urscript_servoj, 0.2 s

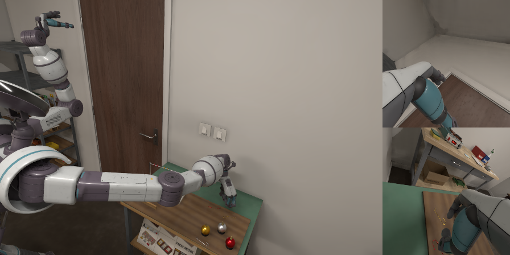R joints 99 48 -84 48 60 -102 121, 783 -663 81, -3 10 -99, -54 -84 -7, 16, tips 24 33 133, 26 84 135, 8 54 93. L joints 109 21 5 115 -9 -91 67, 591 453 986, 99 -5 12, 0 -92 -40, 119, tips 21 14 152, 30 -130 154, 6 -130 154. Torso joints 479. Base. Camera -165 -983 1016, 76 48 -43, 56 -82 7
servoj([1.7327, 0.8330, -1.4608, 0.8362, 1.0499, -1.7857, 2.1059]) # right
rq_move(221) # right
set_thumb([0.024, 0.033, 0.133]) # right
set_index([0.026, 0.084, 0.135]) # right
set_middle([0.008, 0.054, 0.093]) # right
servoj([1.9105, 0.3659, 0.0953, 2.0110, -0.1638, -1.5846, 1.1638]) # left
rq_move(0) # left
set_thumb([0.021, 0.014, 0.152]) # left
set_index([0.030, -0.130, 0.154]) # left
set_middle([0.006, -0.130, 0.154]) # left
set_torso([0.479])
set_base([0.000, 0.000, 0.0000])

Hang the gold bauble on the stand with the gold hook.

servoj([1.7276, 0.8261, -1.4905, 0.8297, 1.0464, -1.7845, 2.2327]) # right
set_thumb([0.024, 0.033, 0.134]) # right
set_middle([0.008, 0.055, 0.094]) # right
servoj([1.9142, 0.3658, 0.0945, 2.0093, -0.1640, -1.5849, 1.1637]) # left
set_thumb([0.021, 0.013, 0.152]) # left
set_torso([0.478])
set_base([0.000, 0.000, 0.0001])
